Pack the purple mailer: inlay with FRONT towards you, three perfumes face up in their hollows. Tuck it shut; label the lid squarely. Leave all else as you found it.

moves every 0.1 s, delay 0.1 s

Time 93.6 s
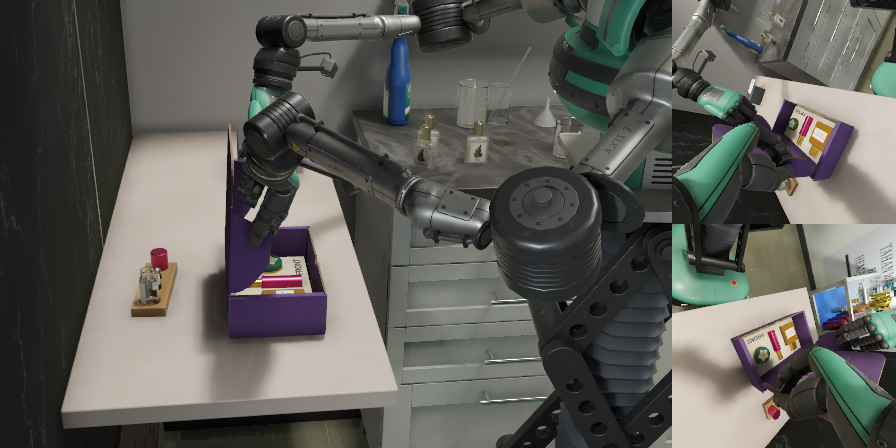C526 R472621550450585516538538416000t515537624i523552624m506551624r489543556l478542551e550575612 L479620495461592503481495402000t515457624i524444624m505445625r490458556l478458551e552580416

R502500491501518500500 L501500507504480500500
R503501492501519502500 L502501508504481502500
R505502492501518505500 L504502508504483505500
R509504495500514509500e507503508 L508504506503487509500
R512506498499509512500 L512506505501491513500
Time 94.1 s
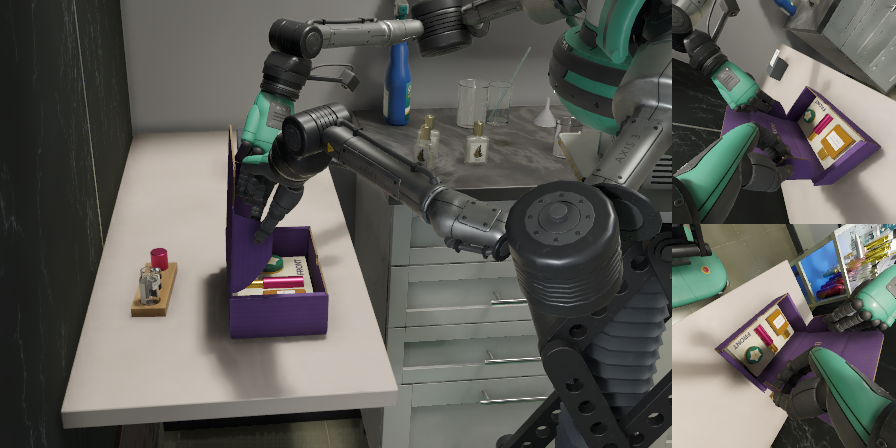C526 R474621546455583533507540408000t515537624i523552624m506551624r489543556l478542551e550576610 L479620498458591497516503401000t515457624i524444624m505445625r490458556l478458551e556582414

R515509500498505515500 L515508504499495517500
R516510501498502518500 L517510504498498519500
R517512502498500519500 L517512503497500519500
R516513502498500519500 L516514502497500519500
R514514502498500519500 L514515502497500519500
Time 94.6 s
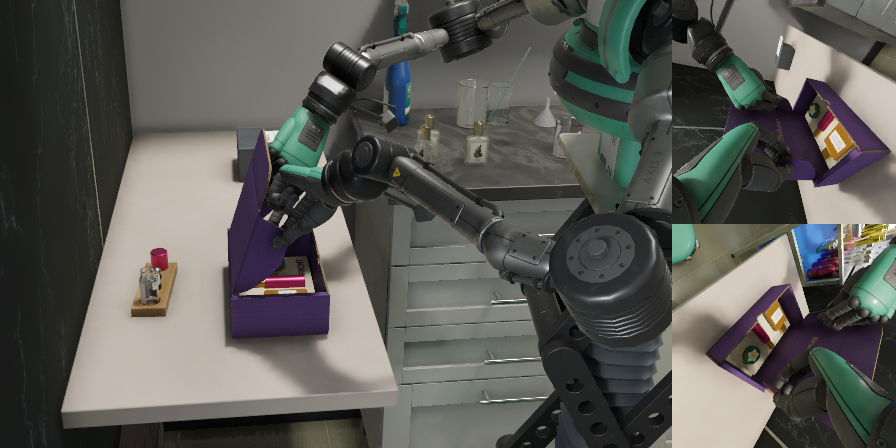C526 R480625546436569534488535407000t515537624i523552624m506551624r489543556l478542551e561581620 L486624500434575492522509403000t515457624i524444624m505445625r490458556l478458551e568589410

R513515501498500519500 L513516502497500519500
R512516501498500519500 L512517501497500519500
R511516501499500518500 L512517501497499518500
R509514501499500515500t498519492m500496497 L510515501497499515500
R506511501499500512500 L507512500497500512500
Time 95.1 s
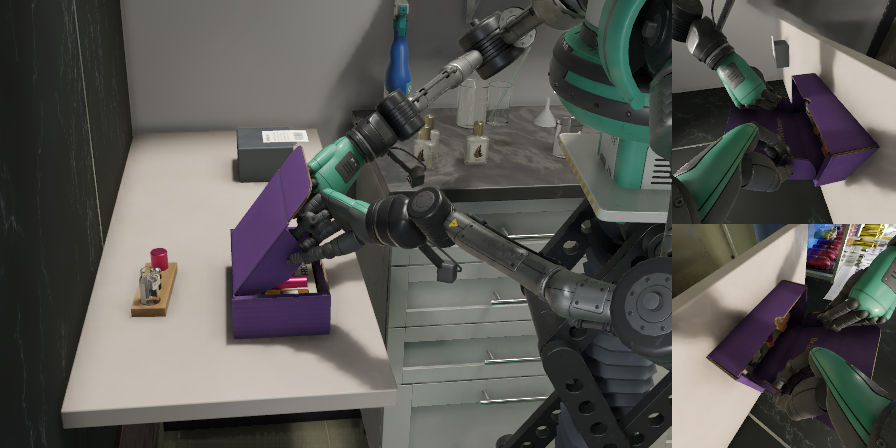C526 R486632547417546531478524406000t515537624i523552624m506551623r489543556l478542551e576589624 L491631501413549490519513403000t515457624i524444624m505445625r490458556l478458551e586600414

R503508501500500508500 L504509500498500508500
R501506500501500505500 L502507500498500505500
hold
hold
Rm500497499 L500502499
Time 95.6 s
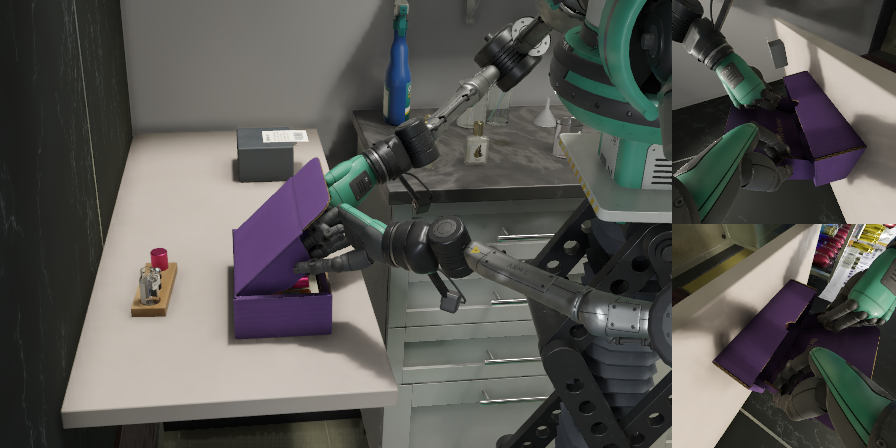C526 R488635547411535530476520405000t515537624i523552624m506551623r489543556l478542551e582593623 L493634501408537489517513402000t515457624i524444624m505445625r490458556l478458551e596606420

R499501500
hold
Lt502487495i499504499m500508496r500499500
Lt501495499i500501500m500503499r500499500
Lt500501500i500499500m500499500r500501500
Lt500501500i500499500m500499500r500501500
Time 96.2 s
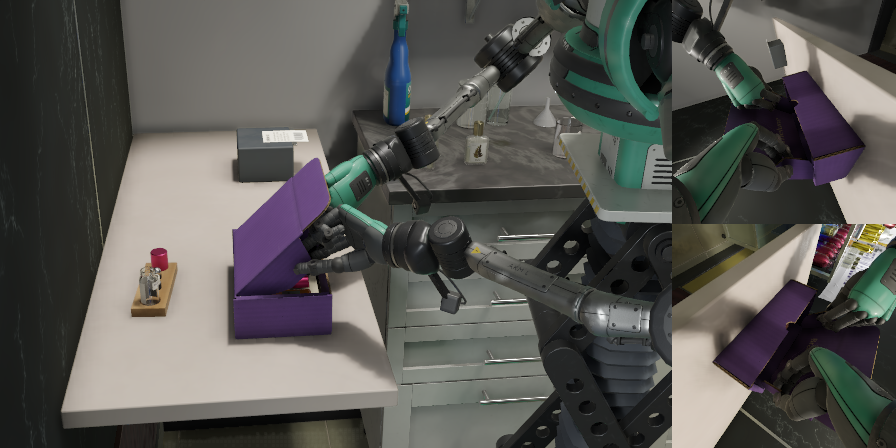C526 R488635547411535530476520405000t515537624i523552624m507551623r489543556l478542551e582593623 L493634501408537489517512402000t515458624i524443624m505444626r490457556l478458551e596606420

Lt500501500i500498500m500498500
Lt501501500i500497500m500497500
Lt501507499i500494500m500494499r500500501l500501501
Lt501511499i500493500m500494499r500502503l500500503
Lt501511499i500495501m501495500r500501506l501502505
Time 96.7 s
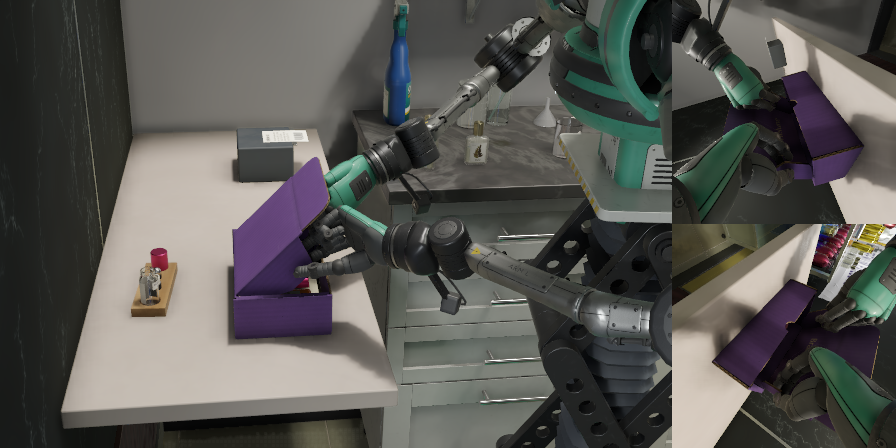C526 R488635547411535530476520405000t515537624i523552624m507551623r489543556l478542551e582593623 L493635501408537489517512402011t514465624i524438624m505439625r490458557l478459552e596606420

Lt501508500i500498501l500501503
Lt500502501i500501501r500500503l501502504
Rt498520492i498494498m499498499 Lt500498501r500500502
Lr500500502l501501503
Lr500500502
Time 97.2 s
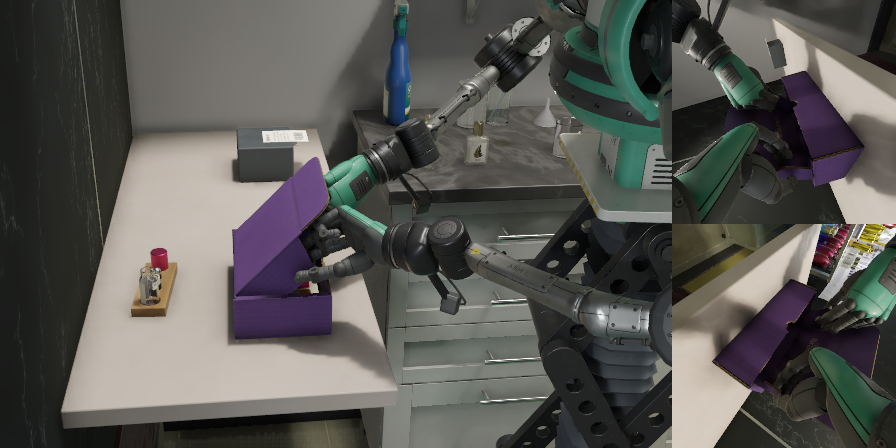C526 R488635547411535530476520405000t515537624i523552624m506551623r489543556l478542551e582593623 L493635501408537489517512402021t515472625i524436626m506436625r490460563l479461558e596606420

Lr500500502
Lr500500502l500500501
L500500500
L505499500499500501500t500505500i500495500m500495500
L515497500496502502500t500511500i500489500m500489500
